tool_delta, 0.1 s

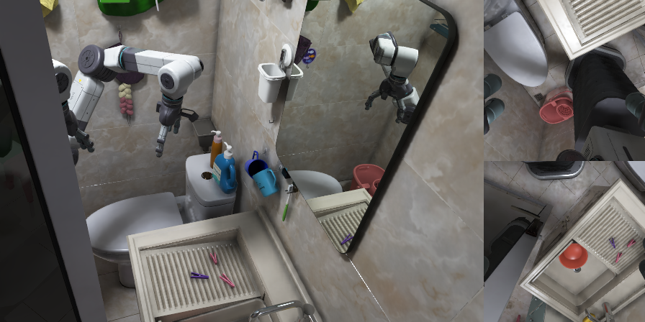R -353 695 742, 0 100 0, 42 0 91, 126, tips 0 -75 146, 12 74 147, -12 74 147. L -144 798 991, -12 99 4, -19 2 -98, 105, tips 0 62 146, 12 -61 147, -12 -61 147. Camera 1348, 8 65 75, 99 -12 0

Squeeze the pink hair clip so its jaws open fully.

R500499501500500500500 L522501533499501482485t500494500i500511500m500511500
